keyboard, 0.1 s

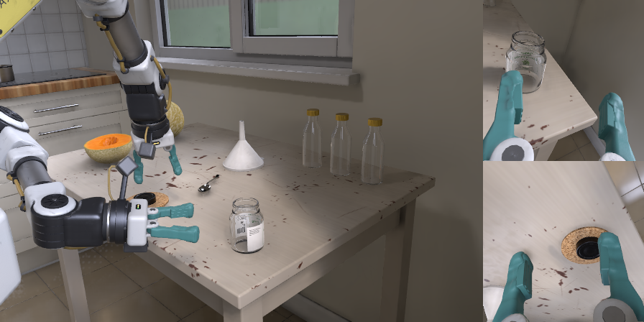R -177 279 794, -1 97 23, -94 7 -35, 62. L -94 295 601, 97 14 20, 20 -1 -98, 72. Camera 384, -1 31 95, 100 4 0

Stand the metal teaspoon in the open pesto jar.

R> d15 r11 s22 k1 q3 l1
